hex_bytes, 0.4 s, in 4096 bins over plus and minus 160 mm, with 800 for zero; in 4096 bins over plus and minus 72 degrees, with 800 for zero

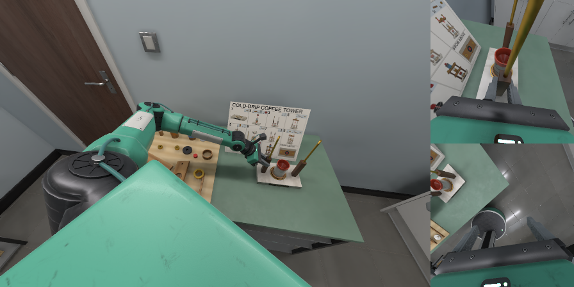R 512 325 68, 0 100 0, 78 0 -62, 110. L 255 620 414, 77 63 -11, -15 0 -99, 21. Base. Head 38 49. Camera 1473, 0 76 66, 100 0 0

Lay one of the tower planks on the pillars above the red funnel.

8008008008008008000008028098048007FE801AD9800800800800800
